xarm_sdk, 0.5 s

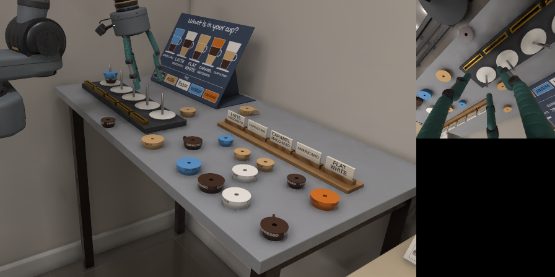R 508 41 131, 19 -11 -98, -4 99 -12, 73. Base. Camera -18 -987 444, 55 74 -39, 81 -58 5
arm.set_servo_cartesian([508.5, 41.4, 131.0, -172.9, 10.4, -176.5])
arm.set_gripper_position(488)
base.move(0.0, 0.0, 0.0)

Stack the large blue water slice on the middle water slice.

arm.set_servo_cartesian([487.6, -83.4, 130.3, -175.2, 6.3, -174.5])
base.move(0.0, -0.1, 0.0)
